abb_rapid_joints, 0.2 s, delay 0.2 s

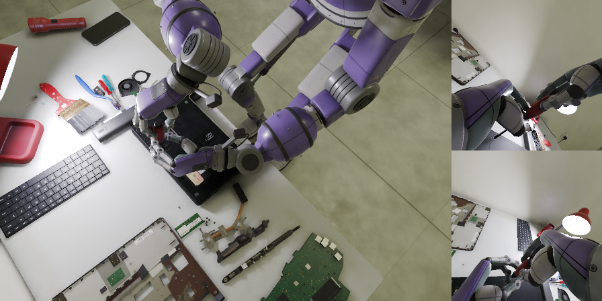R joints 67 12 -59 109 -7 -107 81, 490 -7 156, 3 3 -100, 90 -44 2, 13, tips 15 34 123, 24 60 124, 6 64 125, -11 43 55. L joints 32 4 -12 76 125 -36 -41, 497 -13 107, 21 -98 -2, -98 -21 -5, 10, tips 15 -30 124, 21 -55 126, 4 -54 125, -10 -35 99. Torso joints 233. Base. Camera 655 340 788, -35 -30 -89, -76 65 8
T_ROB_R: MoveAbsJ [66.9,11.8,-59.4,108.8,-7.2,-107.1,80.9], vmax, fine, tool0;
T_ROB_R: g_MoveTo 13.0;
T_ROB_R: Set_thumb [14.9,33.9,122.9];
T_ROB_R: Set_index [23.6,60.1,123.9];
T_ROB_R: Set_middle [6.3,63.7,124.7];
T_ROB_R: Set_ring [-10.7,43.1,55.5];
T_ROB_L: MoveAbsJ [32.4,3.6,-12.0,75.9,125.2,-35.8,-40.7], vmax, fine, tool0;
T_ROB_L: g_MoveTo 9.6;
T_ROB_L: Set_thumb [15.0,-30.0,124.2];
T_ROB_L: Set_index [20.9,-54.6,125.6];
T_ROB_L: Set_middle [3.9,-54.5,125.2];
T_ROB_L: Set_ring [-9.6,-34.5,99.2];
Set_torso [232.9];
Set_base [0.0,0.0,0.0];

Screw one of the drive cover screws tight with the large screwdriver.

T_ROB_R: MoveAbsJ [66.8,13.0,-59.8,109.2,-6.1,-104.9,79.3], vmax, fine, tool0;
T_ROB_R: g_MoveTo 19.3;
T_ROB_R: Set_thumb [14.8,30.5,123.2];
T_ROB_R: Set_index [23.7,63.5,123.9];
T_ROB_R: Set_middle [6.6,66.5,124.9];
T_ROB_R: Set_ring [-10.2,42.7,55.8];
T_ROB_L: Set_thumb [14.9,-29.3,124.2];
T_ROB_L: Set_index [20.9,-54.3,125.6];
T_ROB_L: Set_middle [3.8,-55.0,125.1];
T_ROB_L: Set_ring [-9.6,-34.7,99.0];
Set_base [0.0,0.2,0.0];
